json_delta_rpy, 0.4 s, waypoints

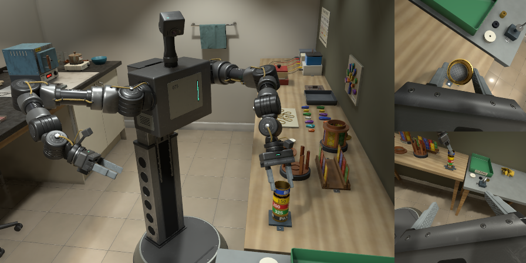R 312 -523 1105, 73 51 -46, 68 -62 39, 110. L 692 -120 996, 46 -34 -82, -60 -80 0, 55. Base. Camera 1164 -1028 1673, -63 66 -42, 74 67 -5

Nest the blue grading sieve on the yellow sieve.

{"right": {"position": {"x": 0.0, "y": 0.5, "z": 0.3}}, "left": {"position": {"x": 0.1, "y": 0.5, "z": -8.8}, "grip": 0.42}}
